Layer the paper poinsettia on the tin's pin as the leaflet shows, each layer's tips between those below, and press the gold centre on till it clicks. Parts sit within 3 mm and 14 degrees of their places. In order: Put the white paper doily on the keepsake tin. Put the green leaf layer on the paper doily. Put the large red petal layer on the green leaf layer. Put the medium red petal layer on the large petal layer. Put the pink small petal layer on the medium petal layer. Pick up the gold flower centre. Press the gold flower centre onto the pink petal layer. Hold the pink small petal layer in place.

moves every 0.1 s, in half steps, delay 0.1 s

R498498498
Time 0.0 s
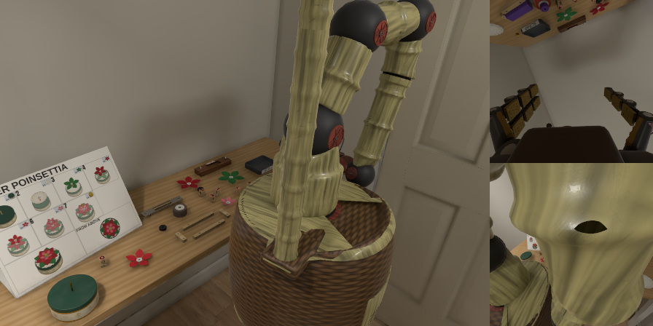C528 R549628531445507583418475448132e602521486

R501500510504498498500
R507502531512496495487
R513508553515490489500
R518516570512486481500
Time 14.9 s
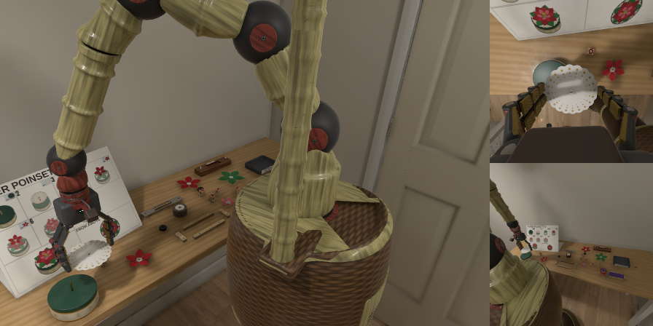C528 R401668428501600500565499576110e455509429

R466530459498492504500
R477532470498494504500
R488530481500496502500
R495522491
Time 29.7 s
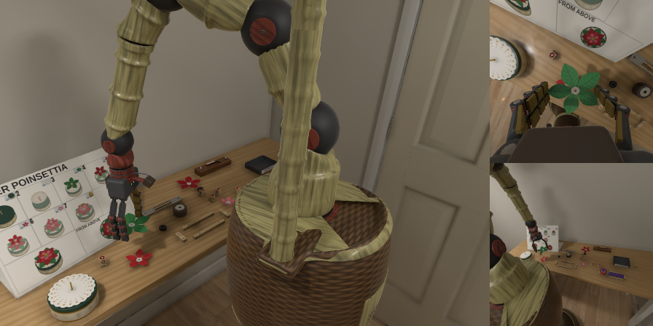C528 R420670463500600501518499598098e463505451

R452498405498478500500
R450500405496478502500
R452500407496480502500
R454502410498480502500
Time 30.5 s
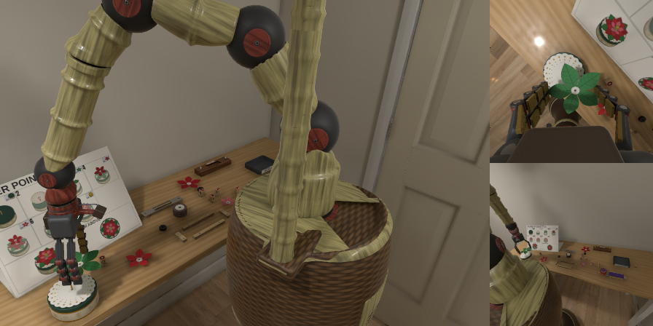C528 R398672424500600500487500599098e453512426

R488516477500496500500
R495510490500498500500
hold
R504496500498500502500
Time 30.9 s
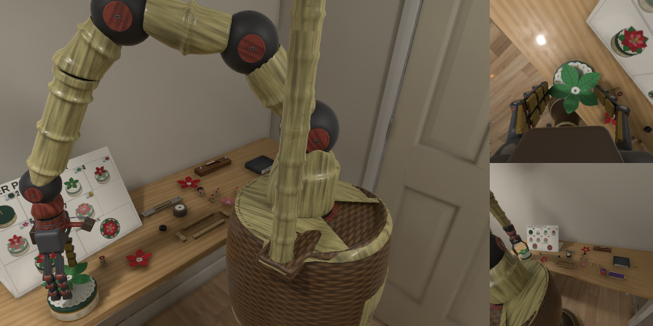C528 R394676417501600500483500598098e450517422

hold
hold
hold
hold
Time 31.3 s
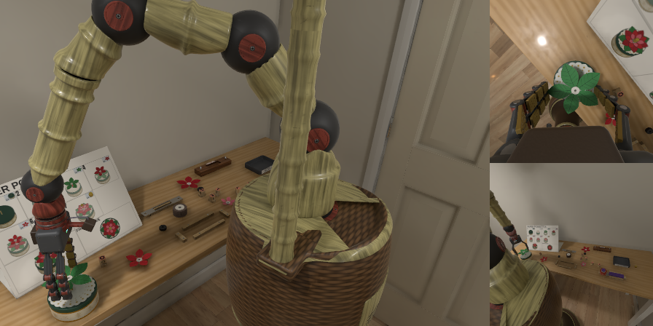C528 R394676417500600499483501598098e450517422

R502496502
R504496504
hold
hold
hold
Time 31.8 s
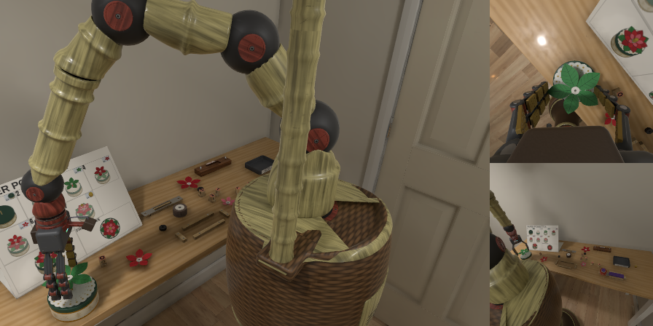C528 R395676418500600499483501598098e450517423

R504498500
R504502500
R504504500
R502506500
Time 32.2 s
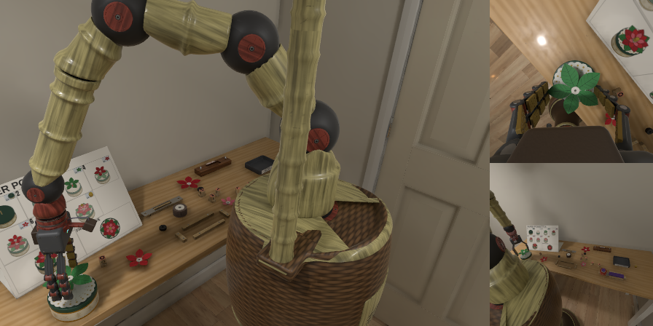C528 R395677418500600499483501598098e450517423

R502506500
R504508500
R504506500
R502504500
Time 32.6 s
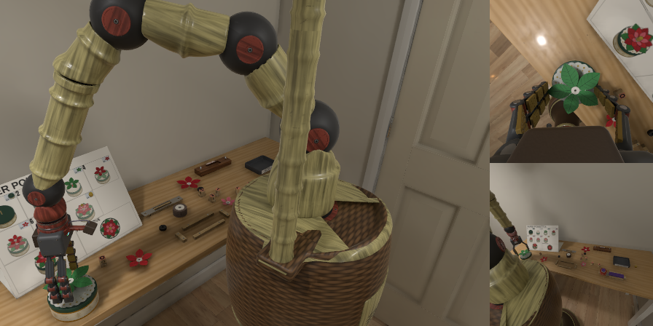C528 R395679418500600499483501598098e449519423

R502502500
R502504500
R502504500
R502504500
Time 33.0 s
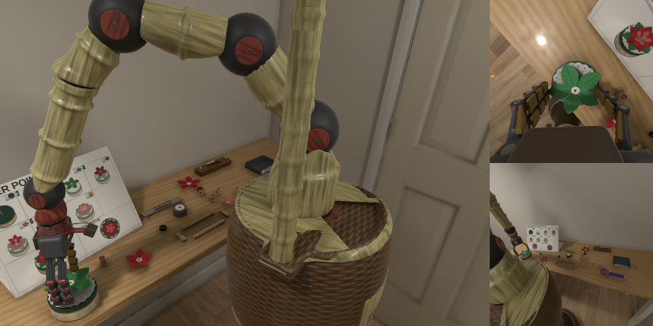C528 R395681418500600499483501598098e448520422

R504504500
R504506500
R504508500
R502508500
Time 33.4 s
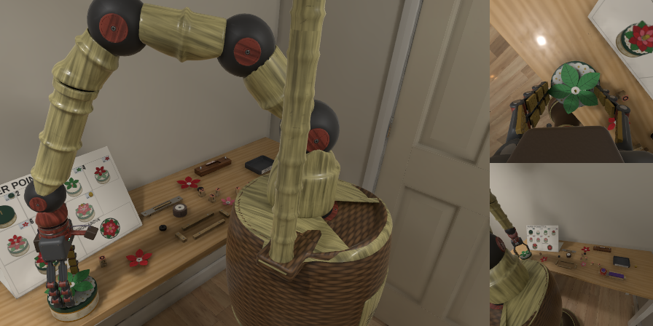C528 R395682418500600499483501598098e448521422

R502508500
R504508500
R504506500500500500510
hold
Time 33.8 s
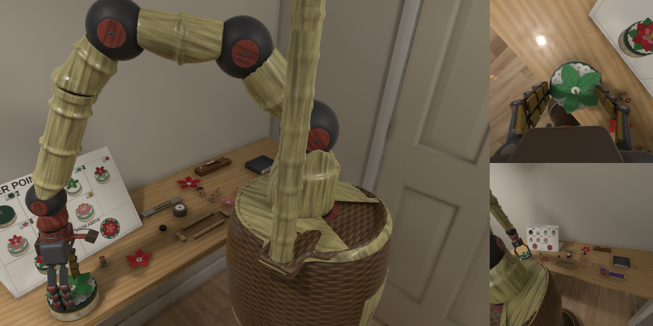C528 R395685418500600499483501598098e447524422

R502496500
hold
hold
hold
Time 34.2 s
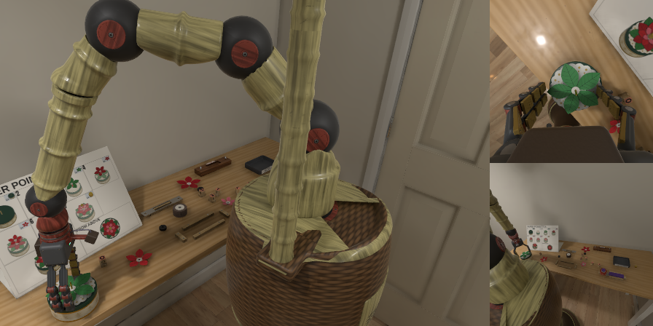C528 R395685418500600500483500598108e446524422

hold
hold
R505474507
R507452515500502502489
R513436535499506510500
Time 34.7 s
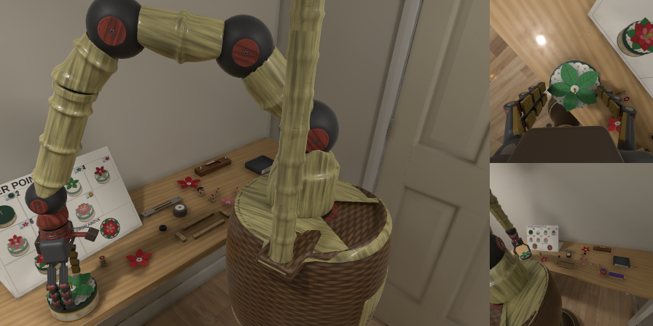C528 R395682419500600500483500598108e447523423

R521436558500510518500
R524446572499510528500
R525460579501510532500
R525474581503510534500
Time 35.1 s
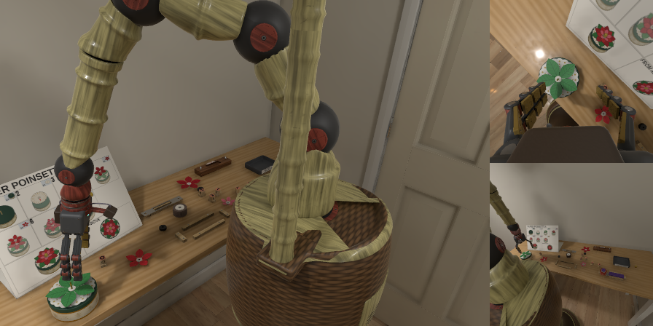C528 R399670432483599500490499599105e457509430

R523480582505510537500
R526486587507510537500
R528488593509510537500
R530492595513510535500
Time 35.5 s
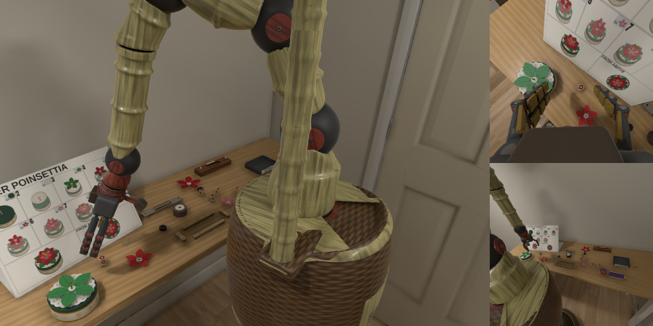C528 R404666449458590506499493600097e466504440

R529494597515512531500
R531496601512514519500
R533500605511514509500
R533502607510514501500
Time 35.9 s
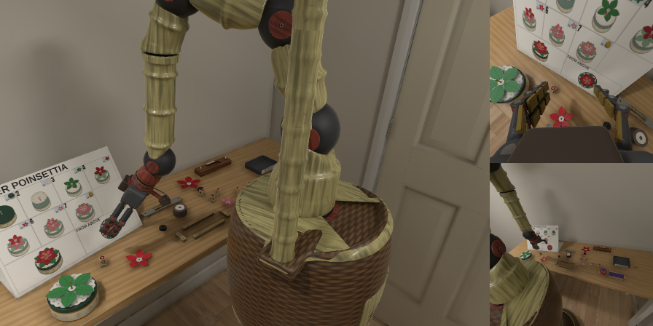C528 R412666474443580519510484598097e471508454

R537504608510514499500
R536502610510516497500
R537504608508516497500
R535504608508514497500
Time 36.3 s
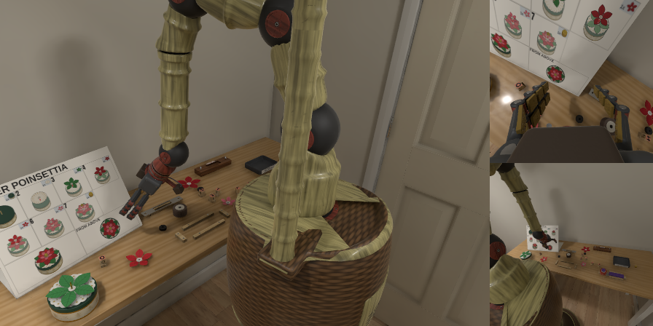C528 R420667497446579529520478596097e475509467

R537504608508514497500
R534502610508516497500
R535502608507514495500
R535498604499512486500
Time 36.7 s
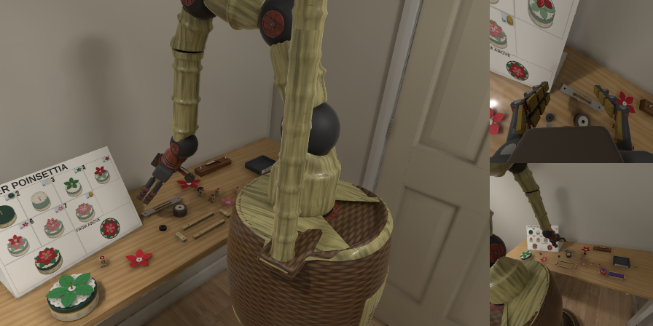C528 R427668517451579537528474592097e479511476

R535496602490512477500
R532496595484510472500
R532502587479510470500
R531506583477510470500
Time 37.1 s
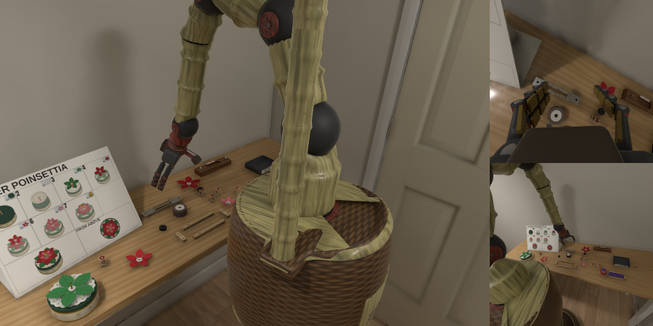C528 R435668539467589533531477592097e484510486

R529510581474508472500
R533514581472508473500
R535516581472510475500
R533522579474512478500
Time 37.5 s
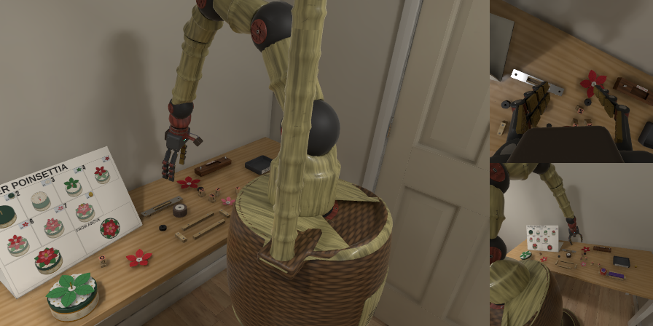C528 R442672558490599512534492594097e486517502

R529530575476512480500
R524538564485510489500
R520540550494508495500
R513536529500506498500
